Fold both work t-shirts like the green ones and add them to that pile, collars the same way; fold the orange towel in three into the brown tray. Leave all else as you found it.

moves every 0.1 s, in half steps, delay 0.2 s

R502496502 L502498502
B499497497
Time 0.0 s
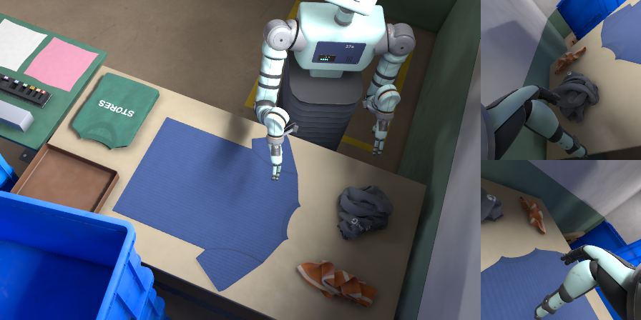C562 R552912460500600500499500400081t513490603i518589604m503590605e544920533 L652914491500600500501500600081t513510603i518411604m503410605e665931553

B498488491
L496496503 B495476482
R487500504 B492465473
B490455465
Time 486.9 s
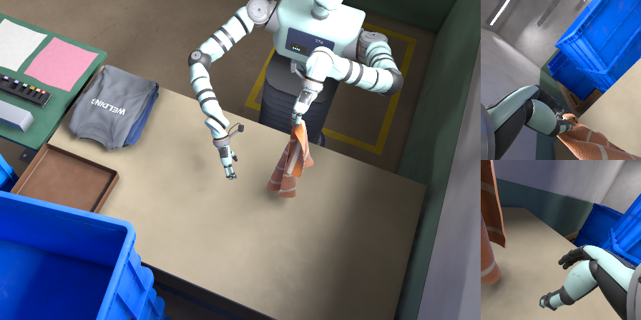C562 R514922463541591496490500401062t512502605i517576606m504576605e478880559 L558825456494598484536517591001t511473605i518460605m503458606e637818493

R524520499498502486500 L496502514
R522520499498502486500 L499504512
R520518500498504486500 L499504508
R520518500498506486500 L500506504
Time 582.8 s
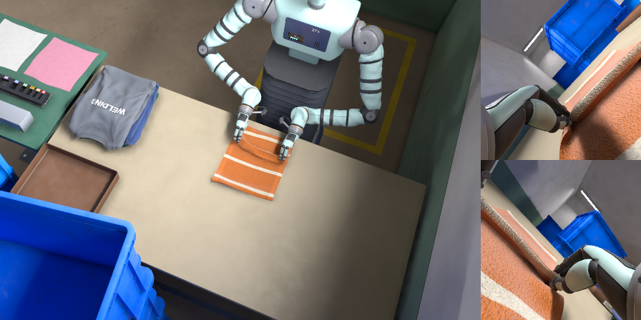C562 R519962519478582447469443424003t512529606i519544606m503544608e483920610 L566962497479582447531557576000t513469605i518458606m503459607e655921531

hold
hold
R502496502
Lt503468484i497520490m502512493
Rt503524490i498488494m501493495 Lt502479491i498511495m501504496
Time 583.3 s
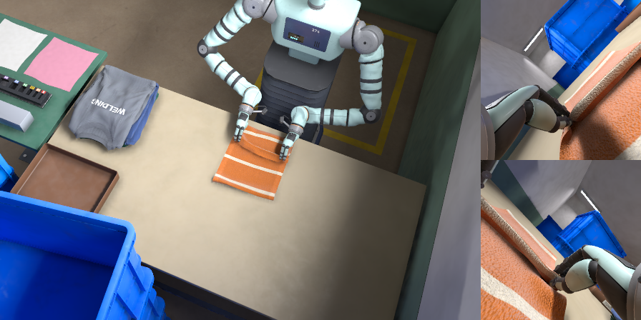C562 R519962520478582447469443424003t512529606i519544606m503544608e483920611 L567962498479582447531557576000t513469605i518457606m503459607e656922531

R502496502t501503497i499506499m500509498 L502496502t500500498i499492501m500486501
R502494502t501488499i499517500m500517497 L502494502t499516500i500482500m500482499
R502492502t500483499i499519499m500516498 L502492502t500519500i501481500m501480499
R502492502t501482500i499517499m500514498 L501492504t500517500i501482498m501484498
R501492504t500492500i500508499 L501492504t500507499i500491499m501492499
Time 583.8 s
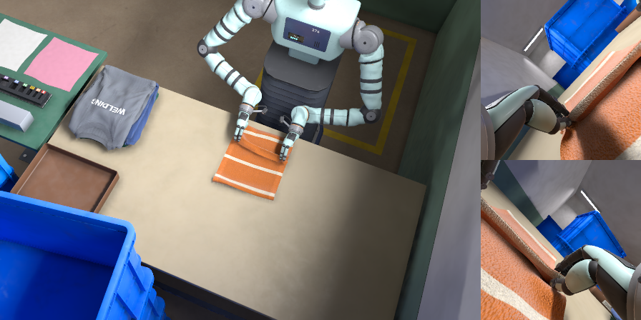C562 R519962520478582447469443424010t512529604i518550606m503551607e483920611 L567962498479582447531557576008t513470604i517451606m503449607e656922531

R501492504t500498500i500502500m500503500 L502492502i500497500m500498500
R502492502t500501500 L502492502i500501500
R502492502i500499500 L500492504
R502492502i500499500 L500492504i500501500
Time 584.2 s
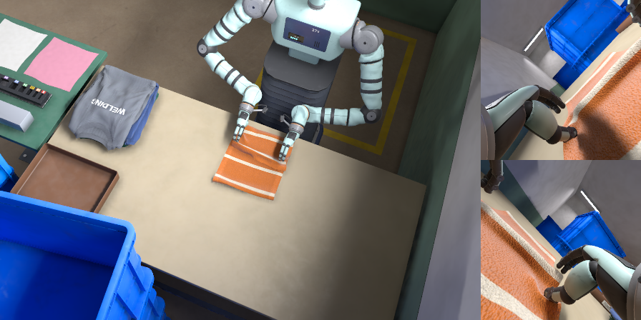C562 R519960521478582447469443424039t513513604i518565605m503565605e483920611 L567961498479582447531557576038t513486604i518435605m504435605e656922531

R501494504 L502492502
R501494504 L502492502500498502500
R502492502 L502494502
hold
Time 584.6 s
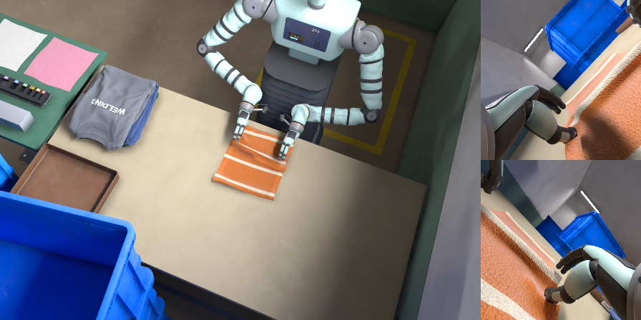C562 R519960521478582447469443424038t513514604i518564605m503564606e483920612 L567960499478582447531557576037t513486604i518436605m503436605e657922532

L502496502
hold
hold
R500488498502500498500 L500488498504500499500
R497476494508500497500 L500476496509502495500
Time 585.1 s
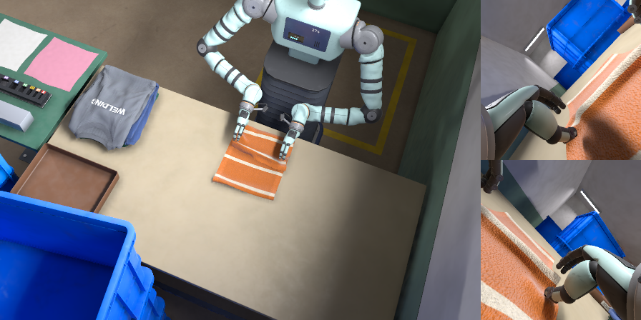C562 R519959521478582447469443424038t513514604i518564605m503564606e483920612 L567959499478582447530558576037t513486604i518436605m503436605e657922532

R495468491513500496500e484480482 L500468496513502494500e500482480
R495462489515498494500 L499462494515500494500e498482480
R494460487517500494500 L501460494517500492500e496484481
R494460487517500494500 L501460494517500492500
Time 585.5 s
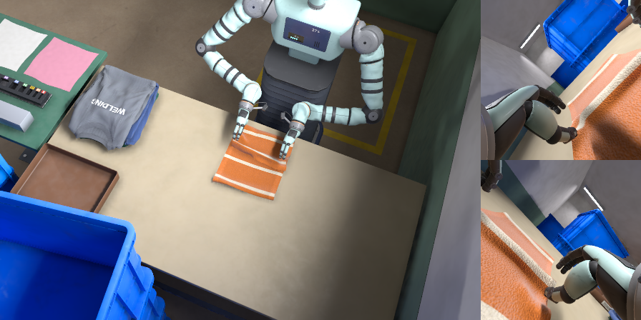C562 R519954520481586453468449420038t513514604i518564605m503564606e480916609 L567954498481586453532550580037t513486604i518436605m503436605e657919529

R495466491513500494500 L500466496513500494500
R497474494511500495500 L500472496511500495500
R498484498 L500484500
hold
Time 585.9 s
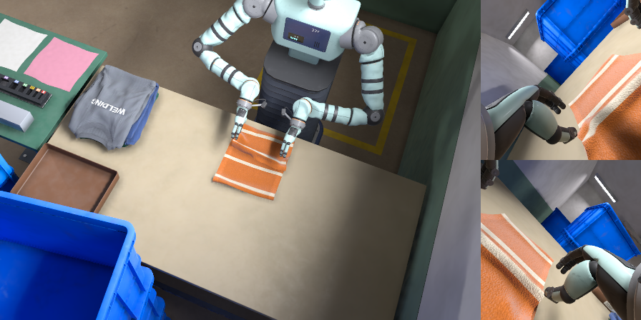C562 R517947517485592463466460415037t513514604i518564605m503564606e478913605 L567947497486592464535539585037t513486604i518436605m503436605e656917526

R502496502500500500500
hold
R502498502t500497500i500503500m500503500 Lt500503501i500497500m500497500
R505498511504500499500 L504498513504500499500i500496500
